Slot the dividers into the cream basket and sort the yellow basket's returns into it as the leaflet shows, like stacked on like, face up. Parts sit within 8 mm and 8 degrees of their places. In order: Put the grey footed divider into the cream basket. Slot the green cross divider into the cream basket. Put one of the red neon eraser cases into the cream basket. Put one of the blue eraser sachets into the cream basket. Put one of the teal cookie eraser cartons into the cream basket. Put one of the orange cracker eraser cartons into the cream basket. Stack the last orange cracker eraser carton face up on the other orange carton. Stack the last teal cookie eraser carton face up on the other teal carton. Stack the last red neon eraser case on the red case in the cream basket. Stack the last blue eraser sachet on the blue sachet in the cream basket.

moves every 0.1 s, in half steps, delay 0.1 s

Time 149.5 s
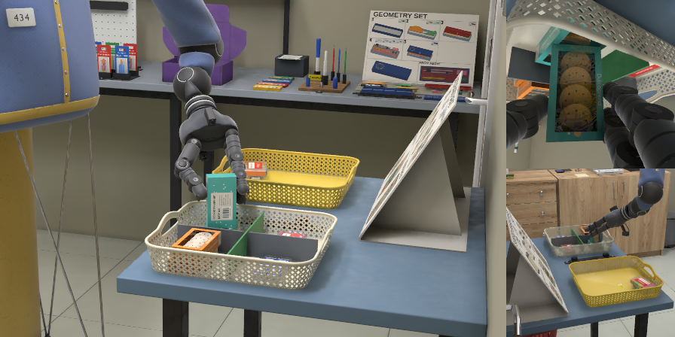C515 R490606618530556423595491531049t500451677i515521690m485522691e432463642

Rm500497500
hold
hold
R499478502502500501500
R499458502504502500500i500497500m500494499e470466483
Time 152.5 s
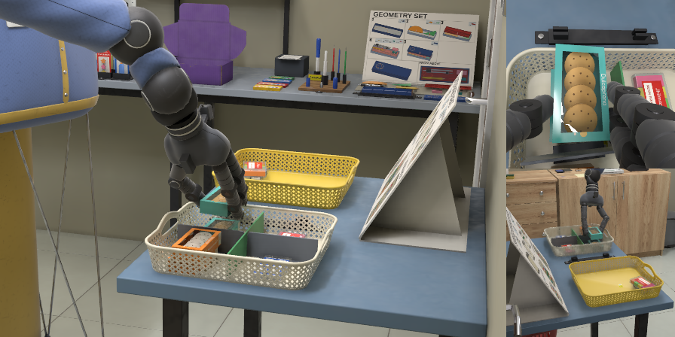C515 R489609606533582548592485464048t500454676i515524690m485525691e355497573

R499542502
R499534502e516520501
R499520502
R498508503
hold
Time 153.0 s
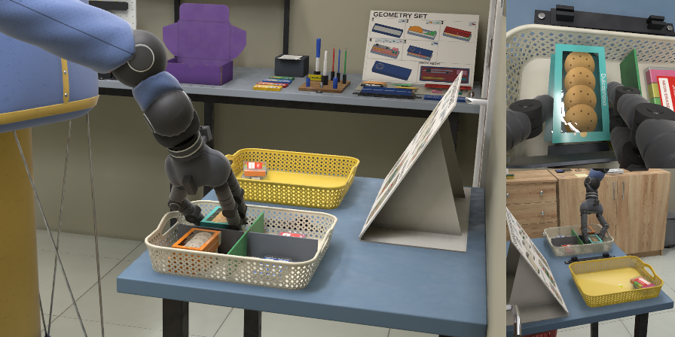C515 R488617606532582548593483466048t500455676i515524690m485525691e357500573

hold
hold
Rt500489500i500500501m500499500
Rm500499500
Rt500489500m500499500
Rt500490500i500499499
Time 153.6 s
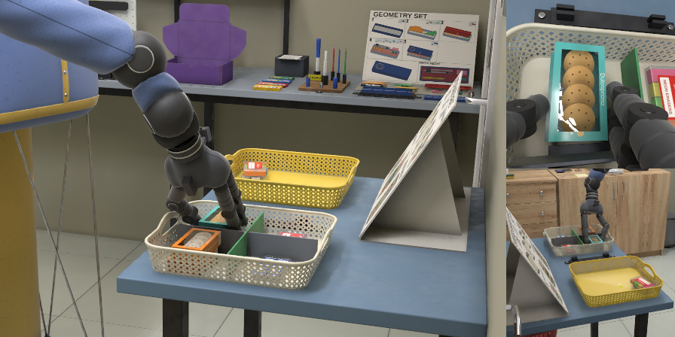C515 R488617606532582548593484466058t500445676i515525691m485525691e357500573

Rt500498500i500499499
Rt500501500i500500499
Rt500504500
Ri500506500
hold
Rt500503500
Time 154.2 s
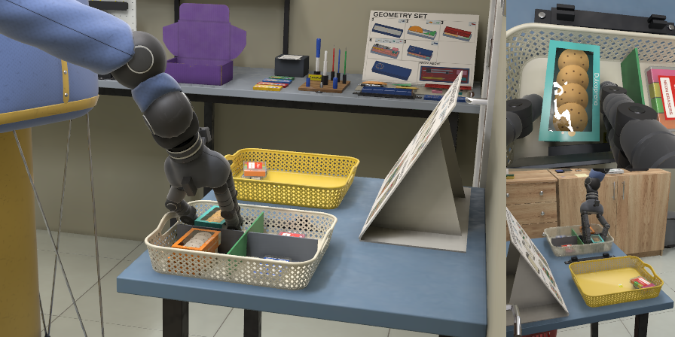C515 R488617606532582547593483466055t500444676i515517690m485525691e357500573

Rt500504500
Rt500504500
R501494503t500504500
R501482503
R503464502497500501500t500502500
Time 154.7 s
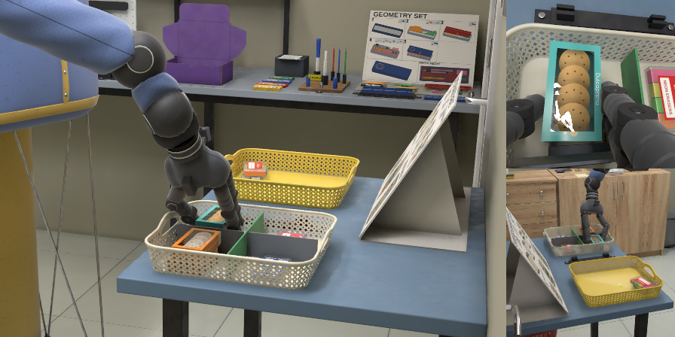C515 R489616606532582547593483466053t500446676i515518691m485525691e357500573

R503440507488500504500
R505424515474502507500e521422523
R508436524459504512500e548410536
R509460530449506517500e571430541
R508486529445506519500e591446547
